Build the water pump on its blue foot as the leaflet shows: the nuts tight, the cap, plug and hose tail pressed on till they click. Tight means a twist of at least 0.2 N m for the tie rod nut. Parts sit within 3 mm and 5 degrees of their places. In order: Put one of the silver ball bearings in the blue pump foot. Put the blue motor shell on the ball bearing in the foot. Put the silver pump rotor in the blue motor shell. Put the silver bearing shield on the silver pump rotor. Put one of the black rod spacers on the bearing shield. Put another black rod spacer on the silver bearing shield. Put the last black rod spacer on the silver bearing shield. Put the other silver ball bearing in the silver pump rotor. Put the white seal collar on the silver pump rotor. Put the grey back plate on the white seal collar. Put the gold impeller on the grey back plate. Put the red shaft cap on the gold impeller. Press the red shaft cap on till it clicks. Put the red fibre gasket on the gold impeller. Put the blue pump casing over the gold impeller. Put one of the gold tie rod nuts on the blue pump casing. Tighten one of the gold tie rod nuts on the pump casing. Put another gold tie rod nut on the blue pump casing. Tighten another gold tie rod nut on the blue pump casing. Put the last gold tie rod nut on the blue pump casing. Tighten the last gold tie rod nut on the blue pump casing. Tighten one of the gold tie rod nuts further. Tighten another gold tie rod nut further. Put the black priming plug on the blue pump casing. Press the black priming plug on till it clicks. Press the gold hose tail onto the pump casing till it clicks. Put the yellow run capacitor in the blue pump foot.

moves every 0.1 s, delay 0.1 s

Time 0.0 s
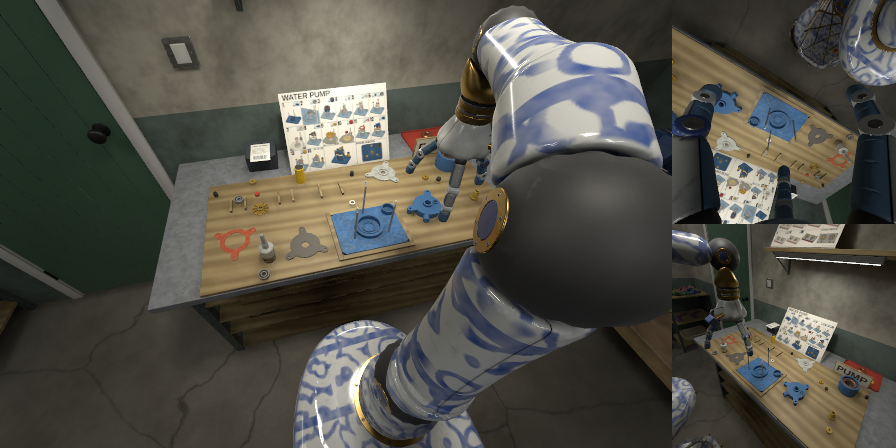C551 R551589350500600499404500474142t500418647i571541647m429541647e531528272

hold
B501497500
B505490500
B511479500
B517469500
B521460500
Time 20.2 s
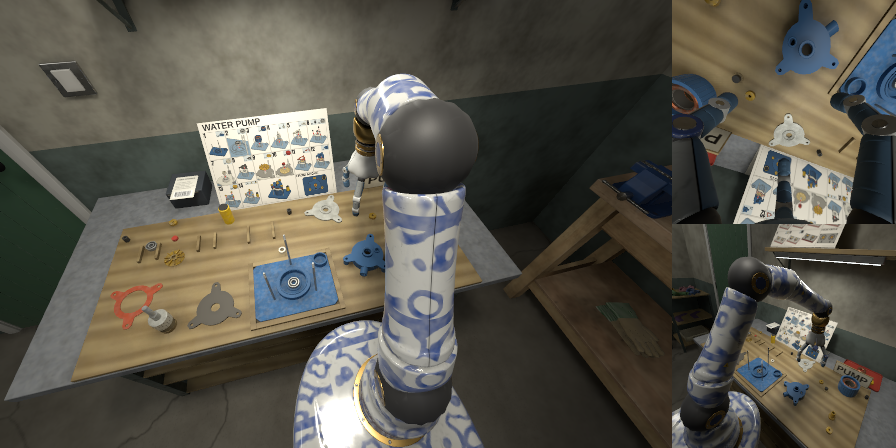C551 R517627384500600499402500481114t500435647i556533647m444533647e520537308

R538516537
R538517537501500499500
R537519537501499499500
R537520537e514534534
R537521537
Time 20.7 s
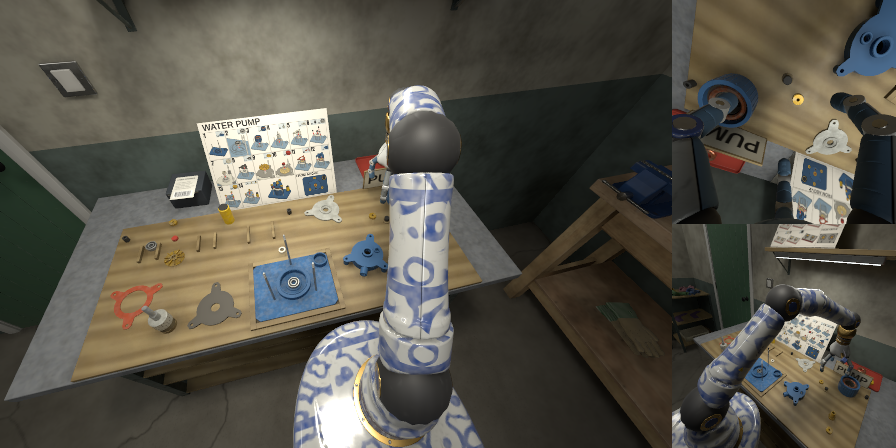C551 R538636405500600499402500479114t500435647i556533647m444533647e527551327

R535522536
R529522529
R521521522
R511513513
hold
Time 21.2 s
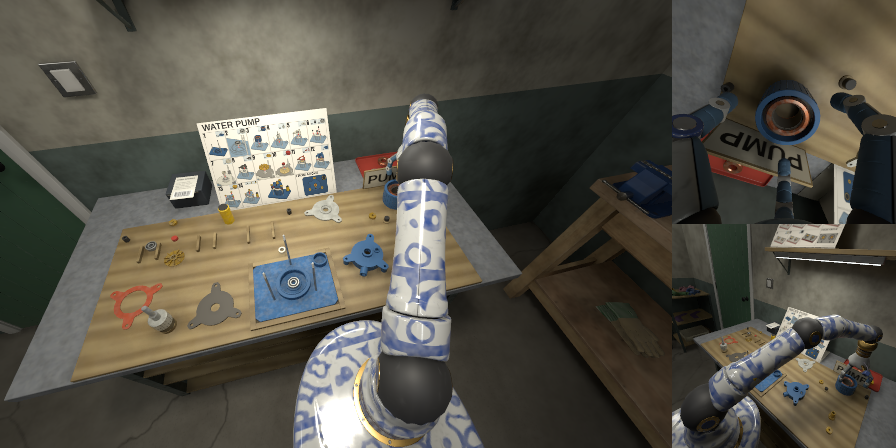C551 R555648421500600499402500479114t500435647i556533647m444533647e536573343

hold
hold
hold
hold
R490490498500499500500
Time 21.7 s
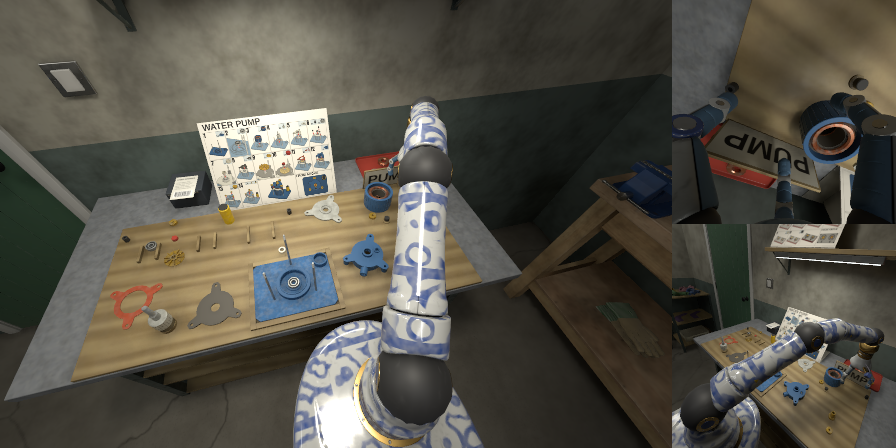C551 R555649422500600500402500479114t500435647i556533647m444533647e537575344

R478483497500498500500
R463487494
R455497493500498500500
R461509494
R473516496
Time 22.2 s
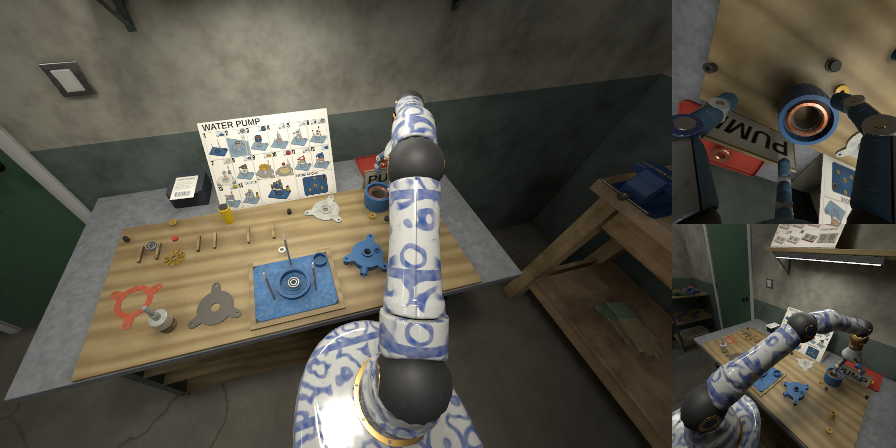C551 R541644420500600501403500476114t500435647i556533647m444533647e529567340

R487512498
R495504499
R500500500
hold
R500501500
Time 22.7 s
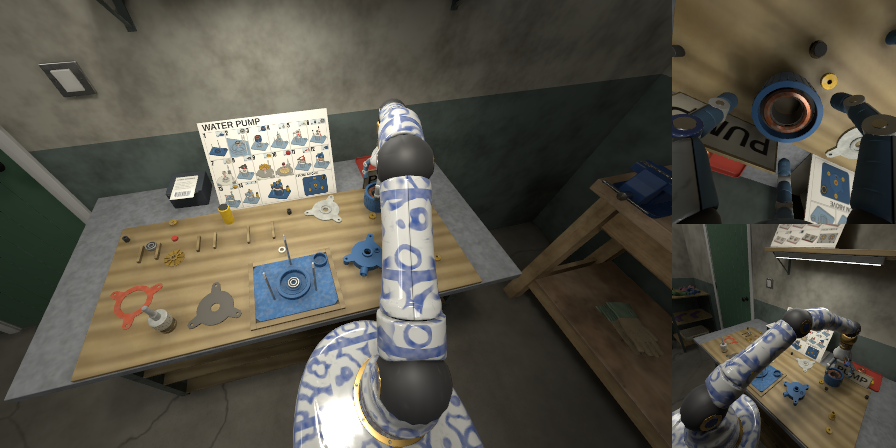C551 R534649419500600500403500476114t500435647i556533647m444533647e526567340

R499505499
R497510499
R498516500
R499519500
R500516500500499501500
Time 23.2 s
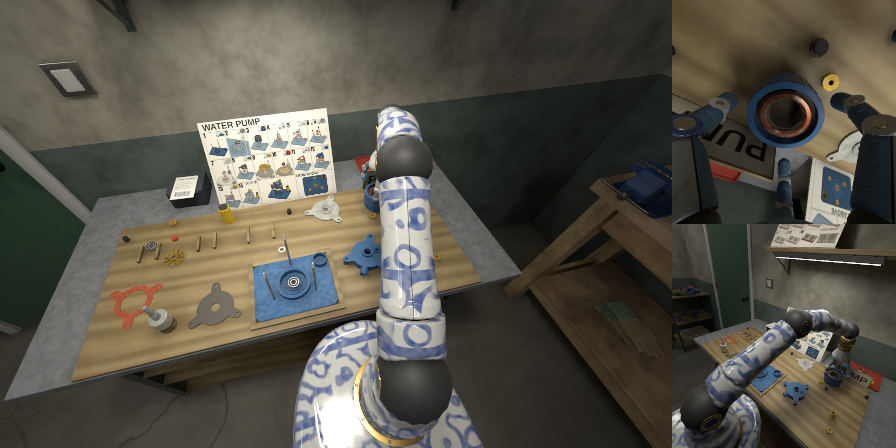C551 R533653419500600500403500476114t500435647i556533647m444533647e525568341

R500512499
R500507500500500500500
R500502500
hold
hold
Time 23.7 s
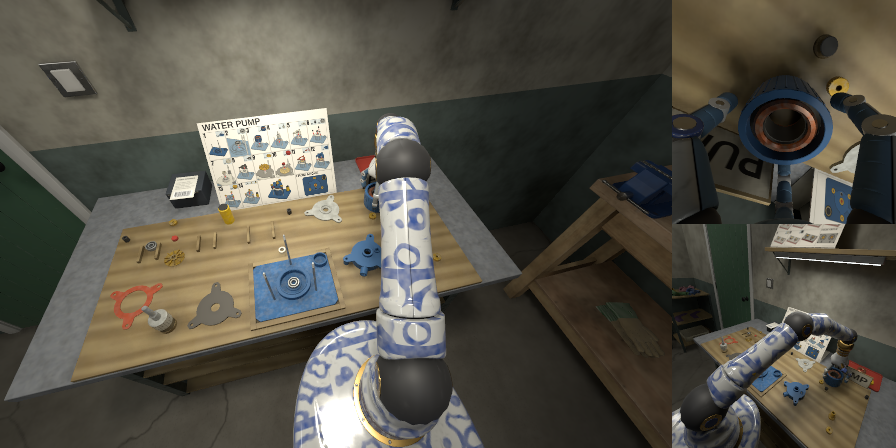C551 R533659419500600500403500475114t500435647i556533647m444533647e526570342

Rt500505500i498499500m502499500
Rt500507500i496497500m504498500
Rt500506500
Rt500502500i496497500m504497500
Ri496498500m504497500
Ri496498500m504497500
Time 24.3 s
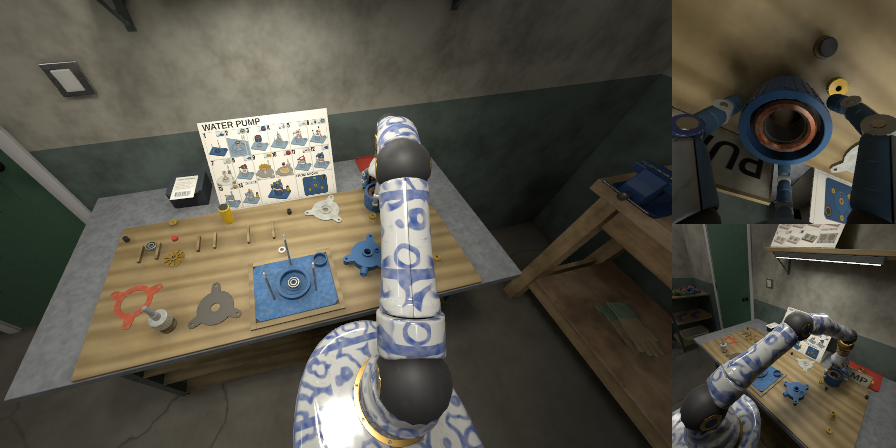C551 R533659419500600500403500475103t500441647i552530647m448530647e526570342

Rt500502500i496498500m504498500
Rt500503500i496498500m504498500
Rt500504500i501500500m504498500
Rt500503500i501500500m504498500
Rt500503500m504498500
Rt500503500m504497500
Rt500505500i492495500m508495500
Rt500518498i474485497m524486495
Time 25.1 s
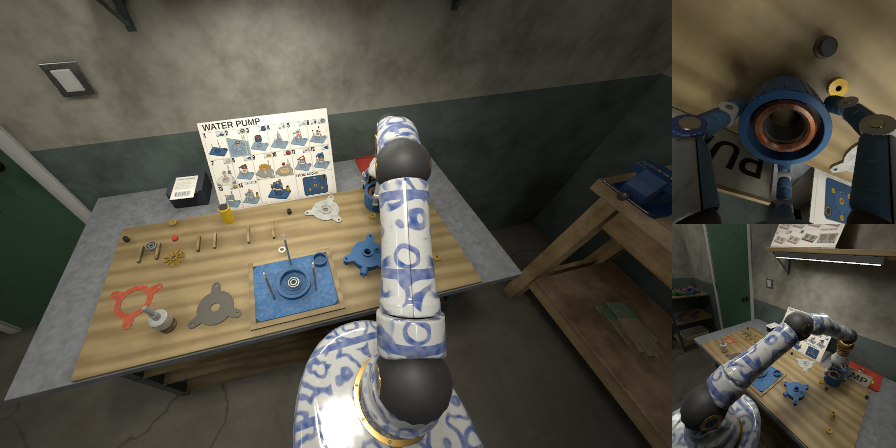C551 R533659419500600500403500475092t500446647i549528647m456526647e526570342

Rt500531494i459477489m539478487
Rt500535492i456475486m542476483
R500497500
R499486499
R497473495
R489462486
R480455475e486465475
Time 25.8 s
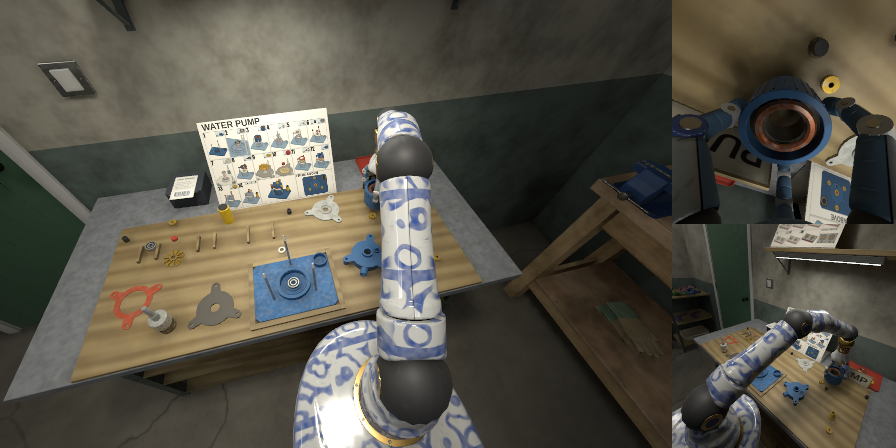C551 R532653417500600500403500475089t500447646i547527647m457525647e525567340

R474457469e483462469
R473463465
R473469464
R471471463
R470472462
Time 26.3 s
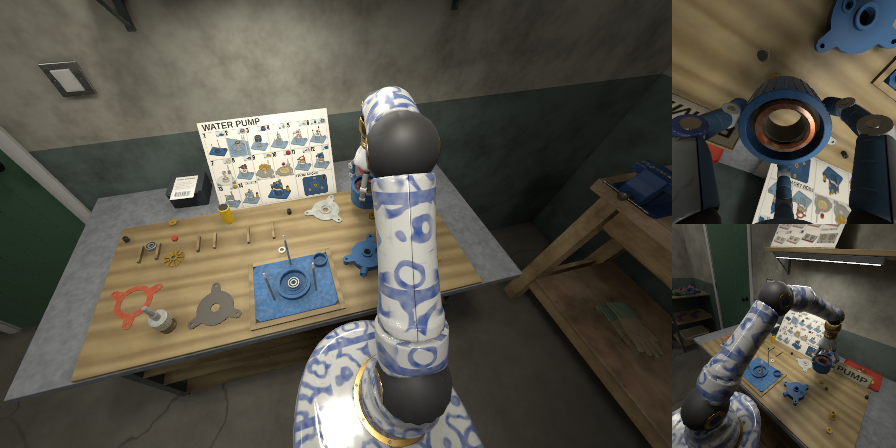C551 R518635400500600501403500475089t500447646i547527647m457525647e518548323

R470473462499501500500
R470475462
R469476461
R468476461
R468477461499500501500
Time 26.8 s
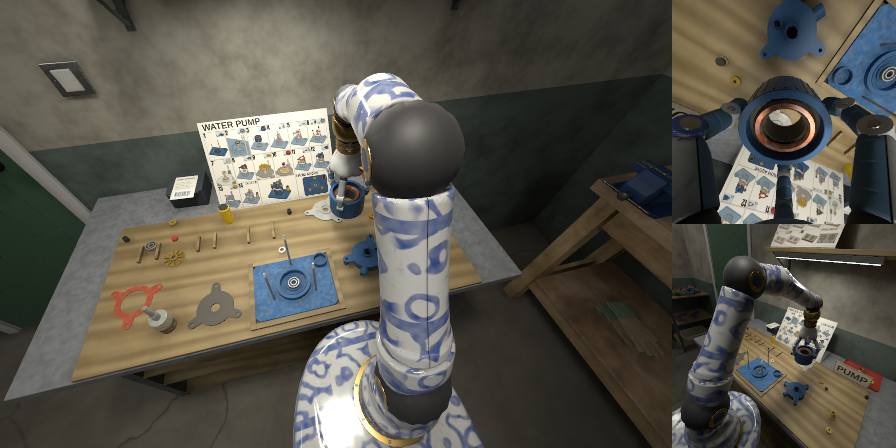C551 R502624379500600501403501476089t500447646i547527647m457525647e515536304

R468479461
R468480460
R468481459
R468483460
R467485460
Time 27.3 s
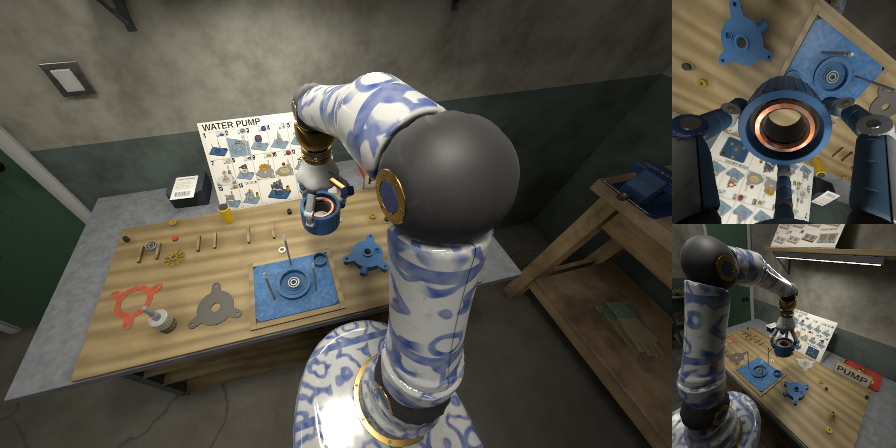C551 R485615358500600501403500476089t500447646i547527647m457525647e517530287

R467488459i458474485m541476483
R468495459
R470505463
R480523477
R492539491
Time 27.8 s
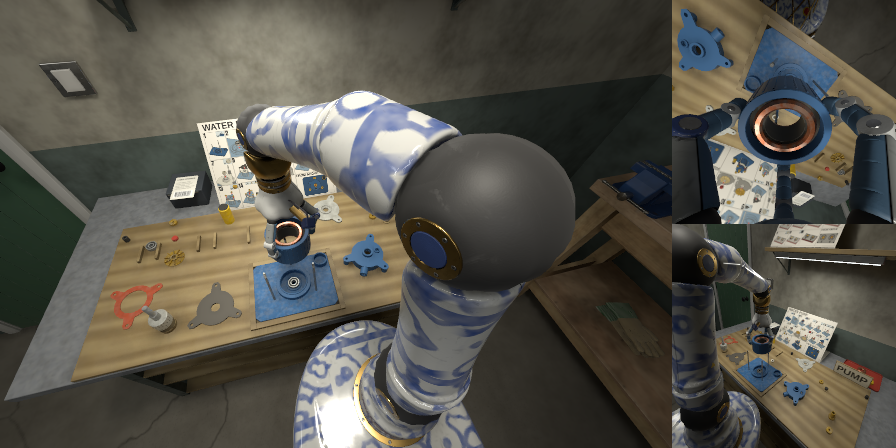C551 R468615337500600501403500476089t500447646i548527647m457525646e519528277

R499548498
R500547500
R500540500i457476485
R501532500
R501516500
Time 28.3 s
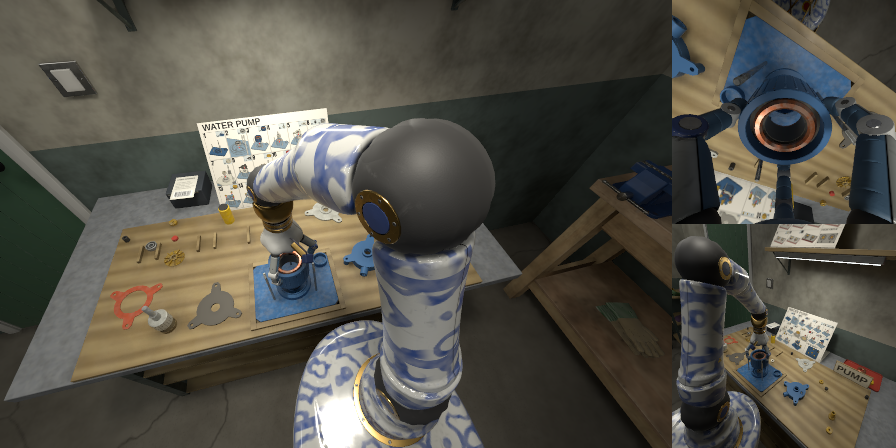C551 R467641336500600500403500476089t500447646i547527647m457525646e512530285

hold
hold
R501495500500501500500
hold
hold
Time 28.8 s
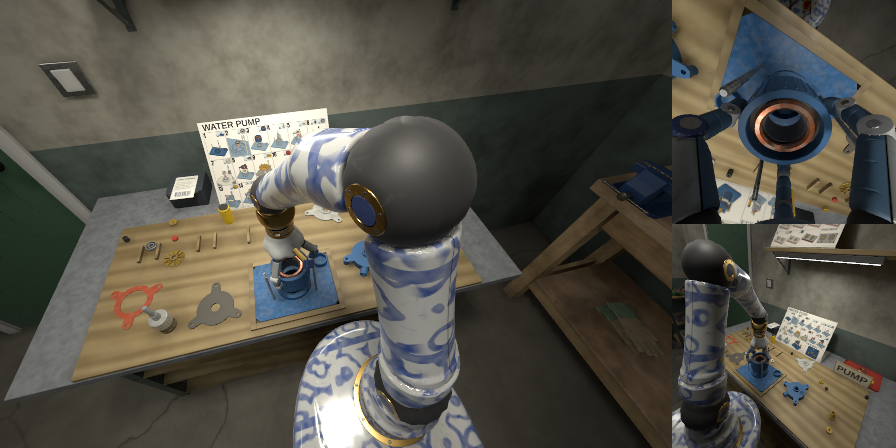C551 R467644336500600500403500477089t500447646i547527647m457524646e511531288

R500505499
R500513498501500500500
R500513499
R500508499
R500505499
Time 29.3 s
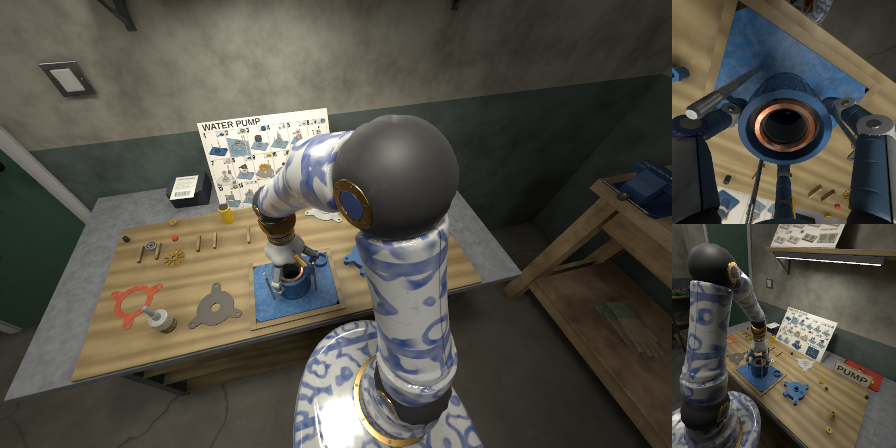C551 R467650336500600501403500477089t500447646i547527647m457524646e509532290

R500503499
R500500500
Ri458474485m542477483
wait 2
R501500500t500517498i477486496m523487495
Rt500501500i499500500m500499500
Rt500499500i500501500m499500500
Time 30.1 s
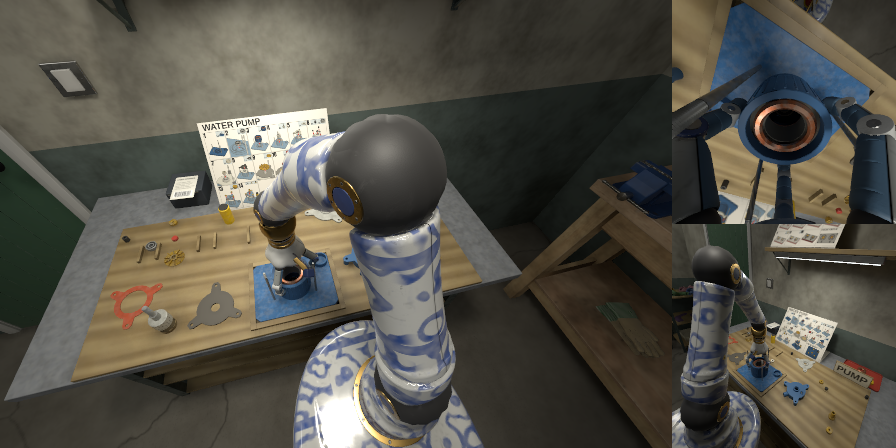C551 R467652336500600501403500477089t500447646i548527647m457525646e507533292

Rt500498500i501501500m499500500
Rt500498500i501500500m499500500
Rt500498500i502501500m498501500
Rt500493500i507504500m491505500
Rm491505500
Ri503502500m494504500
Ri499499500
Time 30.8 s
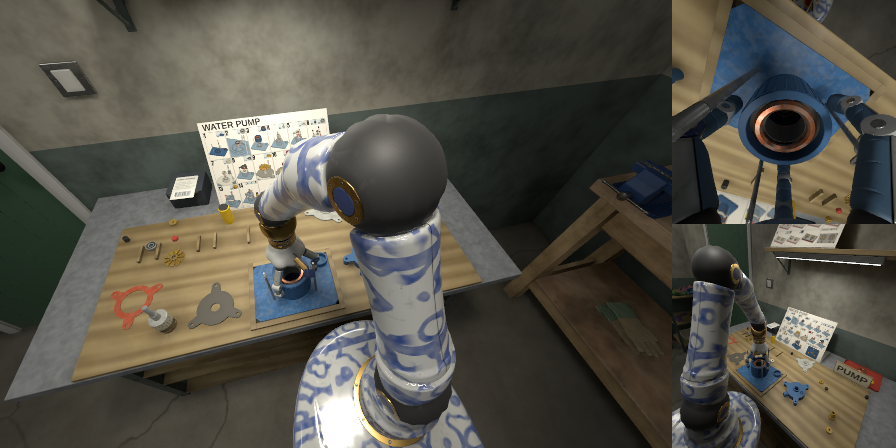C551 R467652336500600501403500477106t500439646i555532647m448530647e507533292

hold
Ri499499500
R500496500
R500489500
R500483499
R500480499
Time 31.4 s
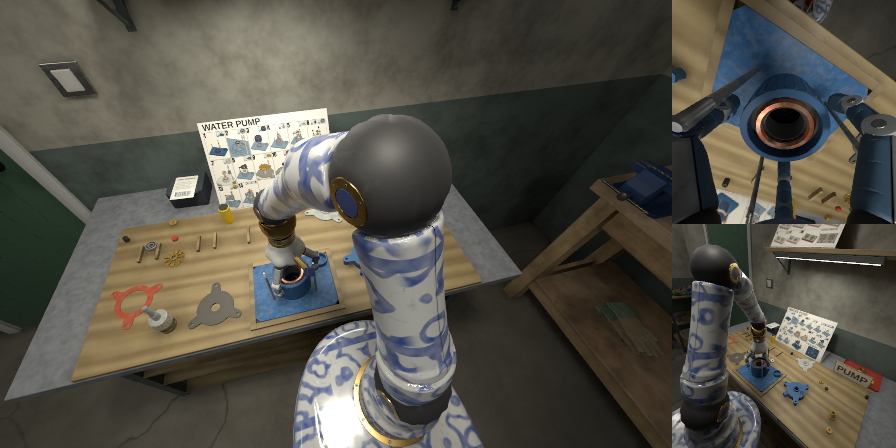C551 R467650336500600501403500477108t500438646i554531647m446531647e508532290

R500484500
R501492500
hold
R500500500
hold
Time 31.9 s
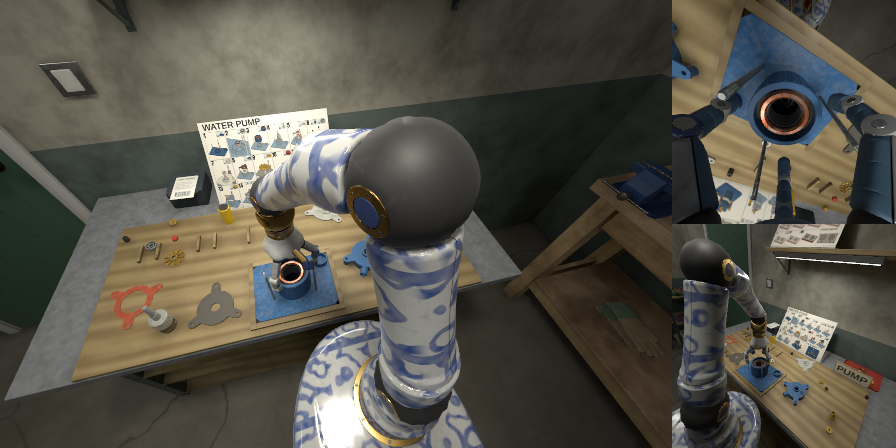C551 R467644336500600501403500477108t500438646i554531647m446531647e511531287

R500493501t500506500i495498500m504497500
R500479500t500511500i491495500m509495500
R497466499t500511500i490494500m510494500
R493458497t500508500i490494500m510494500
R482460493i490494500m510494500
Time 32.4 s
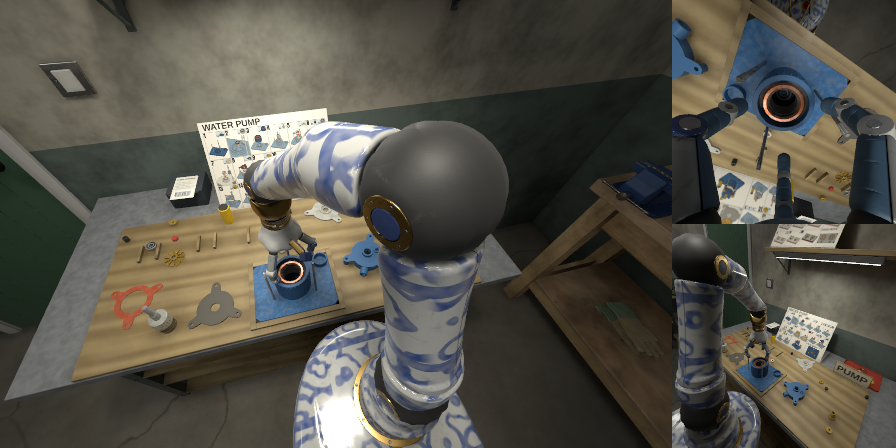C551 R466633335500600501403500477089t500448646i545526647m454526647e513530284

R467470488t500504500i490494500m510494500
R457480485t500505500i490494500m511494500
R452488483t500510500i489494500m511494500
R451493482499500501500t500512500i489494500m511494500
R451496482t500512500i489494500m510494500
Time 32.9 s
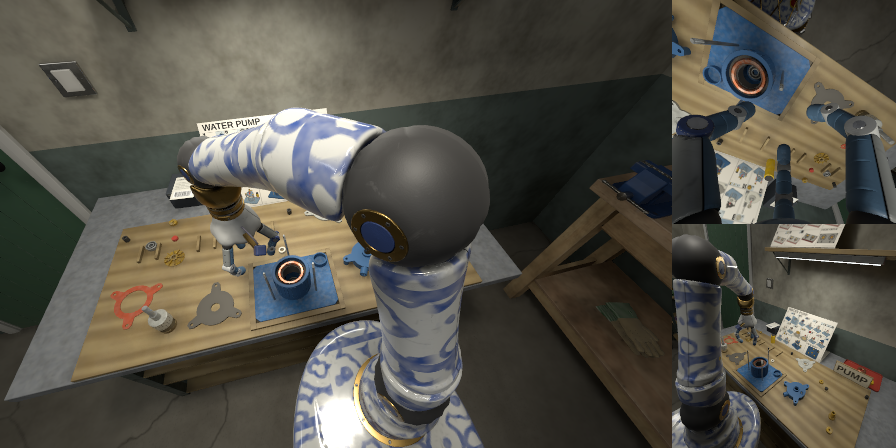C551 R446621328501600501403501477060t500457647i531518647m469518647e510530283

R451498483t500512500i495497500m505497500
R451500483e469511507
R451503482t500508498i489493496m511494496
R451505482t500501500i498499500m502499500
R453507483t500503500i496498499m504498499
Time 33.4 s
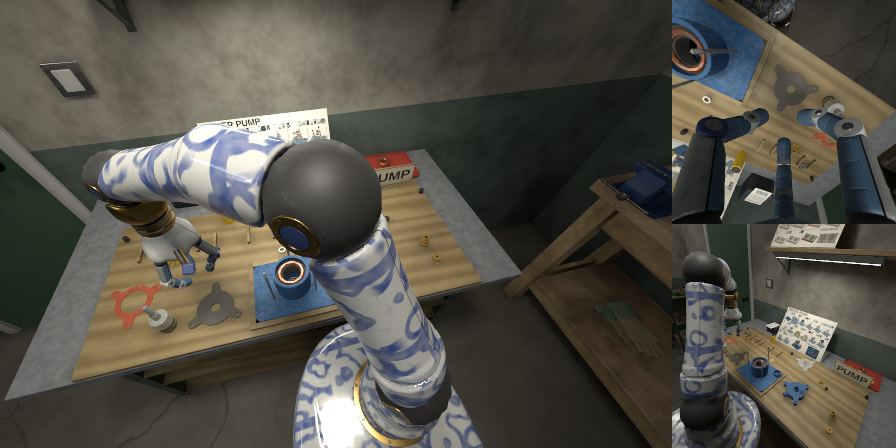C551 R420621318501600500403501477032t500473646i520511645m480511645e495536288

R453509483t500513496i486492493m514492493
R453514483t500501501i503502501m498501501
R455518484t500499501m495503502
R462522487
R474525491
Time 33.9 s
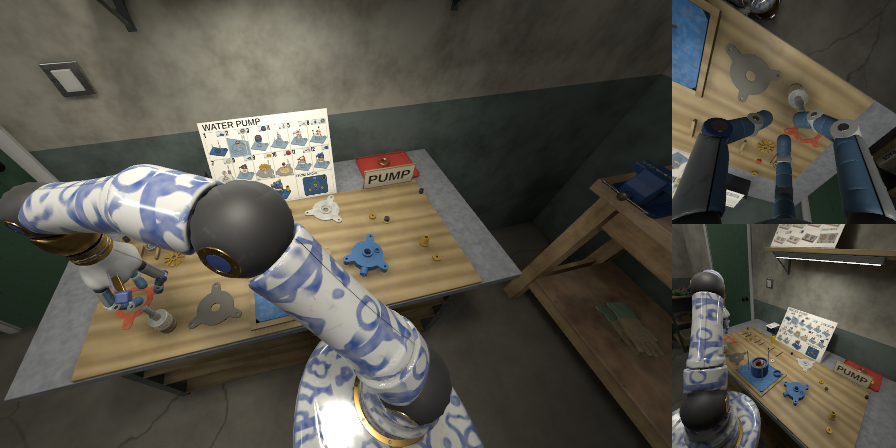C551 R395628309501600500403501477030t500476646i519511646m481511646e475548290

R486521496t500499500
hold
hold
hold
hold
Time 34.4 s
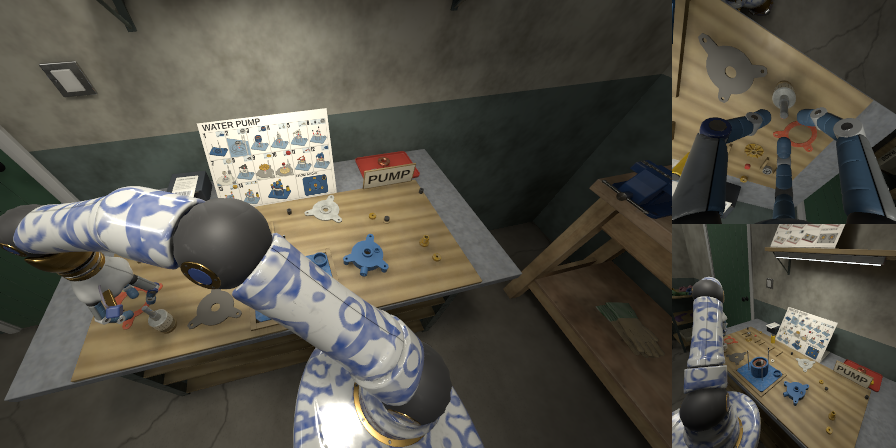C551 R390635307500600501403500477035t500475646i522513647m478512647e468555291

R500500500
R500502500
R500509500
R500517501
R500521501
R500522500
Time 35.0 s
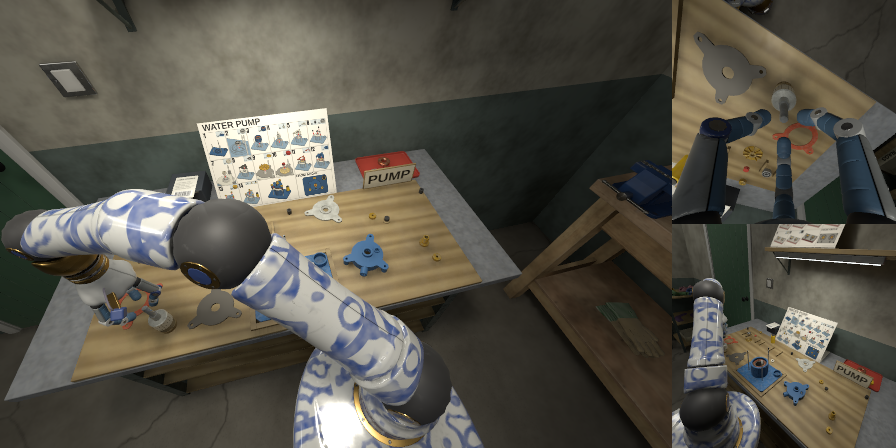C551 R390639307500600500403500477035t500475646i522513647m478512647e467555291

R501522500
R501521500
R500517500
R500512500
R500506500
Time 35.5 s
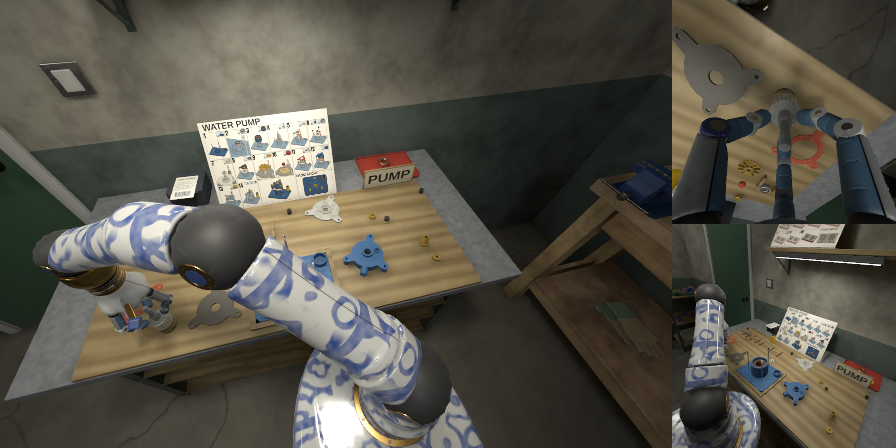C551 R390650307500600500403500477035t500475646i522513647m478513647e465558292

hold
hold
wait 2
Rt500502500i497498500m502499500
Rt500504500i496497500m504498500
Rt500504500i495497500
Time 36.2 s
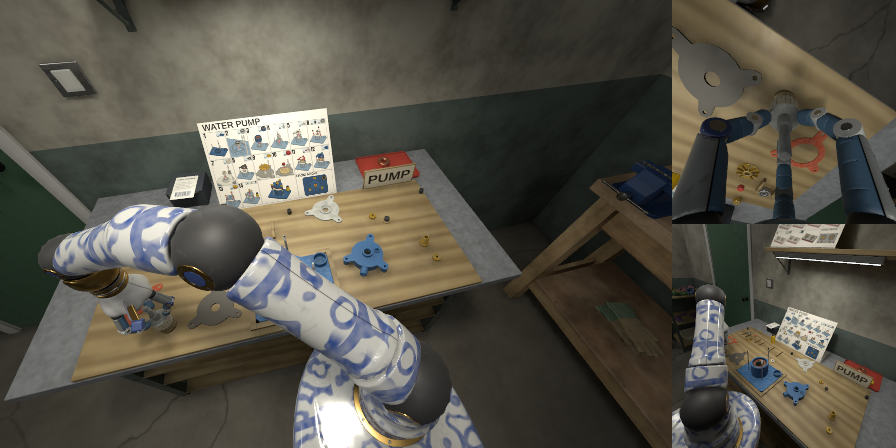C551 R390652307500600500403500477033t500475646i521512647m479512647e464559292

Rt500504500i495497500m504497500
Rt500504500i495497500m504497500
Rt500504500i495497500m504497500
Rt500504500i495497500m505498500
Rt500504500i499500499m505498500
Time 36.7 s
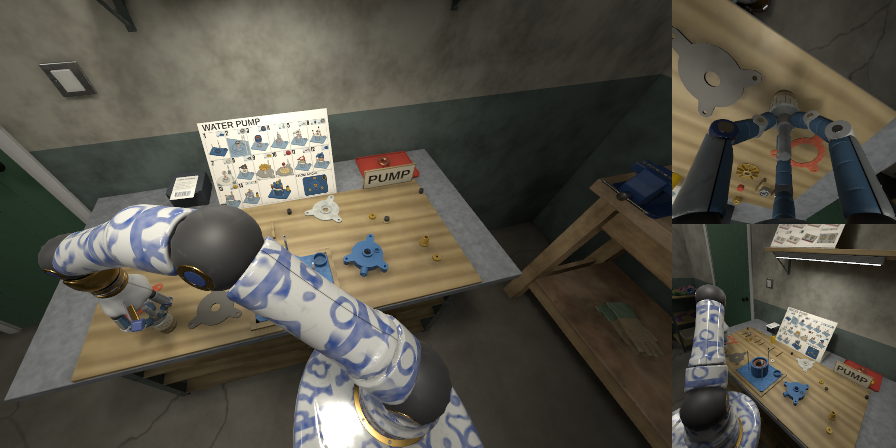C551 R390652307500600500403500477019t500482646i515508647m485508647e464559292

Rt500504500m505498500
Rt500499500i501500499m505497500
Rt500502499i496497498m503498498
Rt500507497i489493495m507495495
Rt500510495i486492493m511493492
